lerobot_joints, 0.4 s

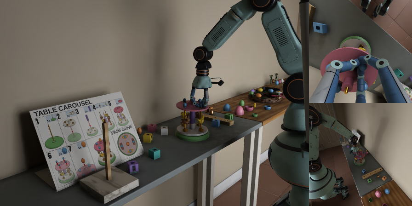R joints 4 12 117 1 42 -86, 401 -31 971, 2 0 -100, 16 99 1, 5, tips 0 -7 142, 10 -4 142, -11 8 143. Torso joints 265. Base. Camera -99 1247 1354, 50 -83 -26, -86 -51 -2
{"j1.pos": 4.5, "j2.pos": 11.6, "j3.pos": 117.0, "j4.pos": 1.4, "j5.pos": 42.2, "j6.pos": -86.1, "grip.pos": 4, "thumb_x.pos": 0.0, "thumb_y.pos": -7.1, "thumb_z.pos": 142.3, "index_x.pos": 10.1, "index_y.pos": -3.9, "index_z.pos": 141.9, "middle_x.pos": -11.3, "middle_y.pos": 7.9, "middle_z.pos": 142.8, "t1.pos": 265.4, "forward.pos": 0.0, "left.pos": 0.0, "turn_left.pos": 0.0}

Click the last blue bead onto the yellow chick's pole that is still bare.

{"j1.pos": 4.4, "j2.pos": 12.4, "j3.pos": 117.4, "j4.pos": 1.4, "j5.pos": 41.8, "j6.pos": -86.0, "grip.pos": 14, "thumb_x.pos": 0.0, "thumb_y.pos": 10.9, "thumb_z.pos": 130.3, "index_x.pos": -18.1, "index_y.pos": -10.2, "index_z.pos": 121.9, "middle_x.pos": 17.4, "middle_y.pos": -9.9, "middle_z.pos": 121.9, "t1.pos": 264.9, "forward.pos": 0.1, "left.pos": 0.0, "turn_left.pos": 0.0}
